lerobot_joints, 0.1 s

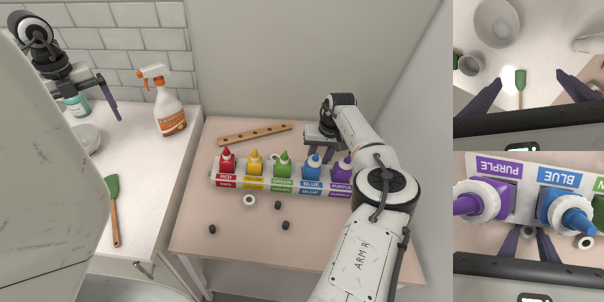R joints 89 34 -105 38 -78 77 5, 627 -398 877, 5 0 -100, 2 100 0, 37. L joints 110 38 -93 73 -78 104 -104, 537 261 1098, 0 0 -100, 64 -77 0, 128. Torso joints 370. Base. Camera 98 -192 1538, 64 12 -76, 12 -99 -6
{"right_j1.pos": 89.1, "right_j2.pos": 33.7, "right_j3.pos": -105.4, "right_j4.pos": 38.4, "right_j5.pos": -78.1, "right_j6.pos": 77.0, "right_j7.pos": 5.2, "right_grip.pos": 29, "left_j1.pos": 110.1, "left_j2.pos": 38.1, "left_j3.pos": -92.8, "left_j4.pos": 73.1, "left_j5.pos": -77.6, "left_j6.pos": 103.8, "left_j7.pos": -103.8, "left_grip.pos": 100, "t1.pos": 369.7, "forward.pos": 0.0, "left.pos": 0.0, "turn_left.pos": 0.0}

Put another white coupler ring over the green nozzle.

{"right_j1.pos": 90.7, "right_j2.pos": 34.2, "right_j3.pos": -105.2, "right_j4.pos": 39.4, "right_j5.pos": -78.3, "right_j6.pos": 78.4, "right_j7.pos": 4.1, "right_grip.pos": 18, "left_j1.pos": 110.1, "left_j2.pos": 38.1, "left_j3.pos": -92.8, "left_j4.pos": 73.2, "left_j5.pos": -77.6, "left_j6.pos": 103.8, "left_j7.pos": -103.7, "left_grip.pos": 100, "t1.pos": 369.7, "forward.pos": -0.2, "left.pos": 0.0, "turn_left.pos": 0.0}
